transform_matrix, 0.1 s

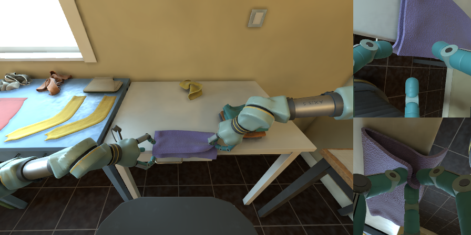R 475 -159 842, 28 28 -92, -94 29 -20, 9, tips 0 -13 145, 11 8 144, -9 5 144. L 435 106 848, 56 -49 -67, 51 -43 74, 52, tips 0 34 147, 30 -17 146, -30 -17 146. Base. Head 0 41. Camera 109 0 1304, 75 0 -66, 0 -100 0
right matrix: -0.210 -0.936 0.283 0.475 -0.914 0.290 0.282 -0.159 -0.346 -0.200 -0.917 0.842; gripper: 0.009; thumb: 0.000 -0.013 0.145; index: 0.011 0.008 0.144; middle: -0.009 0.005 0.144
left matrix: 0.650 0.511 0.562 0.435 0.760 -0.430 -0.488 0.106 -0.008 0.744 -0.668 0.848; gripper: 0.052; thumb: 0.000 0.034 0.147; index: 0.030 -0.017 0.146; middle: -0.030 -0.017 0.146
base: 0.000 0.000 0.000
head: -0.001 0.719

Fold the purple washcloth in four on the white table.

right matrix: -0.204 -0.932 0.298 0.475 -0.908 0.294 0.298 -0.159 -0.365 -0.210 -0.907 0.850; gripper: 0.000; thumb: 0.000 -0.009 0.143; index: 0.008 0.005 0.142; middle: -0.007 0.004 0.142
left matrix: 0.650 0.511 0.562 0.435 0.760 -0.430 -0.488 0.107 -0.008 0.744 -0.668 0.848
head: -0.001 0.721
